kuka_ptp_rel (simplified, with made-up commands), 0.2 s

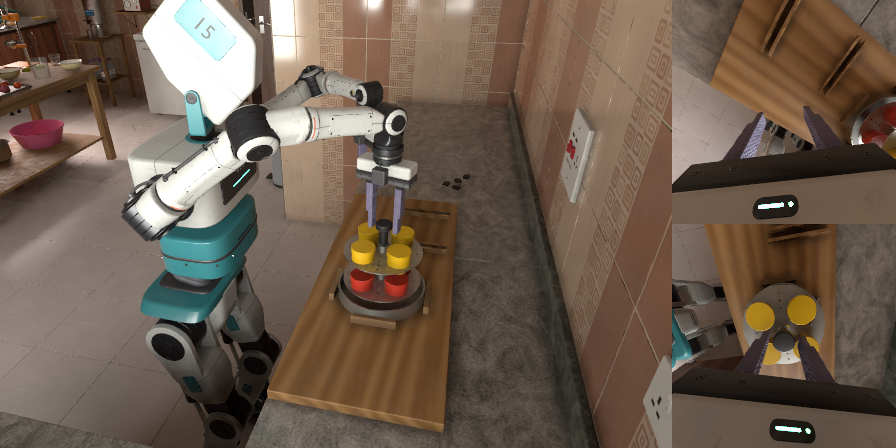R joints 130 0 -128 63 -37 82 151, 514 -21 235, 0 0 -100, 96 -28 0, 53. L joints 126 60 -110 109 -72 95 -92, 420 300 195, 2 2 -100, 66 -75 0, 71. Torso joints 383. Base. Camera 652 -1007 832, -22 83 -51, 97 24 -1

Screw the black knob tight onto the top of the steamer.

R: PTP_REL {A1 -0.12, A2 0.03, A3 0.14, A4 -0.07, A5 -0.15, A6 0.08, A7 -0.70}
